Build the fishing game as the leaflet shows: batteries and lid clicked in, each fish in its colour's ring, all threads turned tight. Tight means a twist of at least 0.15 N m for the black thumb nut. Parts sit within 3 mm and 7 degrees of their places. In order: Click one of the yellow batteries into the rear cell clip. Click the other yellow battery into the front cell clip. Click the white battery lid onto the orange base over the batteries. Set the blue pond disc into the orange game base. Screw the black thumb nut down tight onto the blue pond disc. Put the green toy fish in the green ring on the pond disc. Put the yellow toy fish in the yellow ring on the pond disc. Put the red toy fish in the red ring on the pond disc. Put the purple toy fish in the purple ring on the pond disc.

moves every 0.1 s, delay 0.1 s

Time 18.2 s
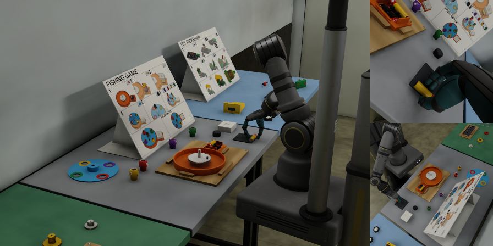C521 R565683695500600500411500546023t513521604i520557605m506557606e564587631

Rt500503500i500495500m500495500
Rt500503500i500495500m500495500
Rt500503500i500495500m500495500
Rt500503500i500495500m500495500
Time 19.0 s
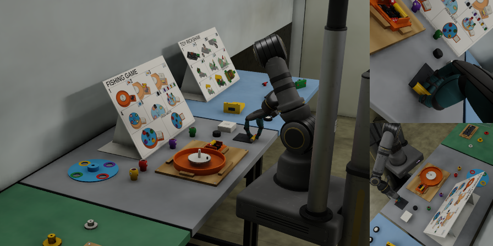C521 R565683695500600500411500546011t513524604i520547606m506548606e564587630

hold
hold
Rm499497499
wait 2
R498486500
R495472497
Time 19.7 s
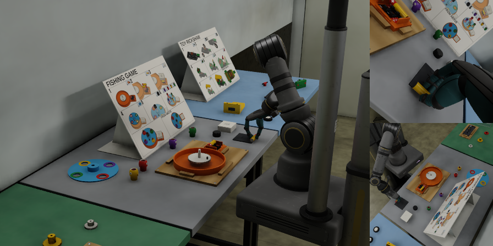C521 R565683695500600500411500546009t513526605i520548606m505548606e564587630

R484460489
R474460479e540475452
R463469470
R457482465499500500500e584488468
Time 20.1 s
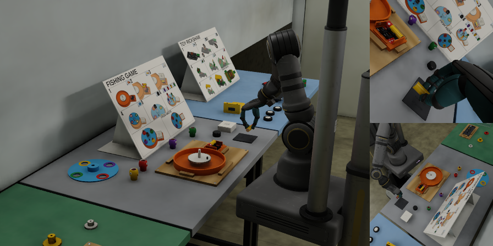C521 R559670690500600500411500546009t513526605i520548606m505547606e571580619

R452492463
R449495463
R448500462501500500500
R451506462
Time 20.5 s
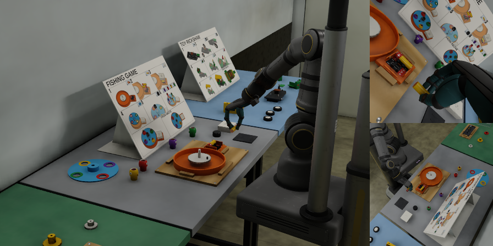C521 R542667677500600500411501546009t513526605i520548606m505547606e595578610

R461513469
R473518478
R485515488
Rt499505499
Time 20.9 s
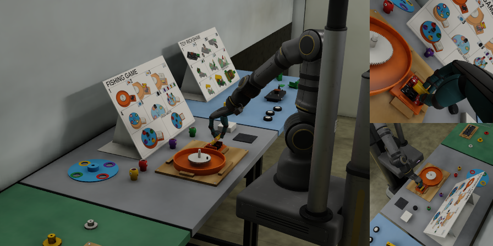C521 R529671667501600500411500546009t513526605i520548606m505547606e593577609

hold
hold
R500504500499498501500
R500507500499496501500
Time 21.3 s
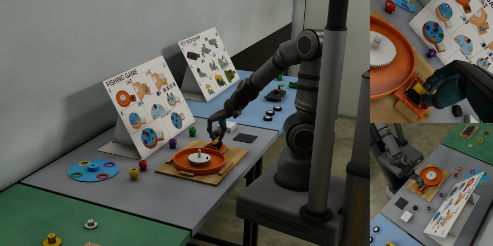C521 R528673667500600500411500546009t512526605i520548606m505547606e591577610

R500509500
R500508501
R500506501
hold
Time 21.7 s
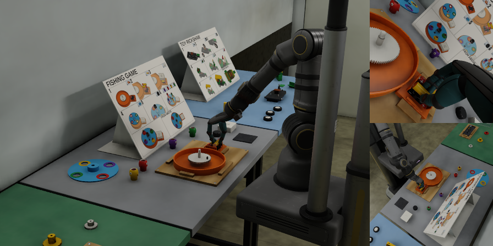C521 R528675666499600499410500543009t512526605i520548606m505547606e589577611

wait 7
Rt500503499i500499499m500499499
Rt500501500i500499500m500499500
Rt500499500i500501500m500501500
Rt500498500i500502500m500502500
Rt500497500i500503500m500503500
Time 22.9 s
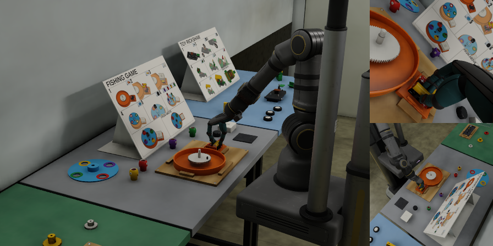C521 R528676667499600499410500543011t512524605i520548606m505548606e588577611

Rt500497500i500503500m500503500
Ri500503500m500504500
Rt500500499m500504500
Rt500501500m500504501
hold
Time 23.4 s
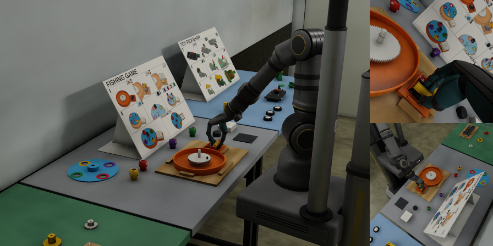C521 R528676667499600499410500543017t512522604i520552605m505551605e588577611

R501498500m500504501
R502494500500499500500
R502492500m500503501
Rt500501500i500502500m500501500
hold
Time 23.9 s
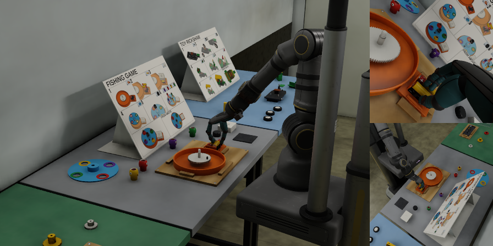C521 R529674666499600500409500543019t512523605i520552605m505555606e591577611

R500499500500500499500t500501500m500499500
Rt500501500m500499500
R500500501
hold
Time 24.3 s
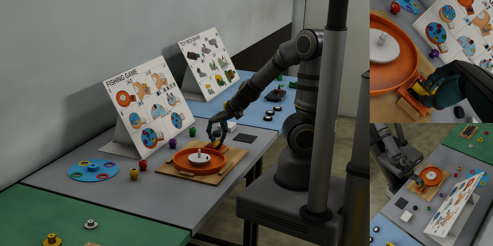C521 R529674666500600500409500543018t512524605i520554605m505555606e591577611

hold
hold
Rt500506500i500495500m500494500
hold
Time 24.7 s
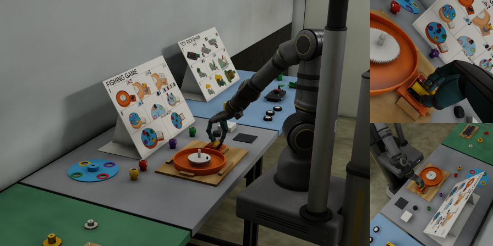C521 R529674666500600500409500543017t512524605i520554605m505554606e591577611

Rt500506500i500494500
Rt501506498i500497499m500497498
R500502500t501512496i499494498m500494497
R500506500t500501500i500499500m500499500
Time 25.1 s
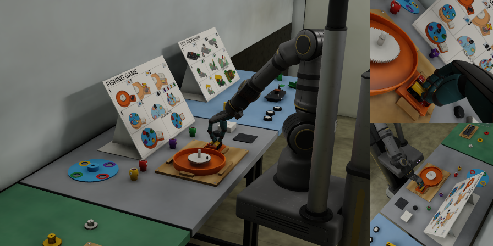C521 R529674666500600500409500543003t513532604i520548605m505548605e591577611

R500510500t500497501
R500513500m500503502
R500511500t500497501e489500503
Ri500501500e494500502
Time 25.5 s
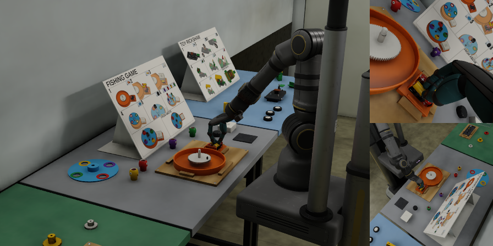C521 R529677667500600500410500543002t513533604i520547605m505548605e588577611

Rt499498501m501501501
hold
hold
R501506499
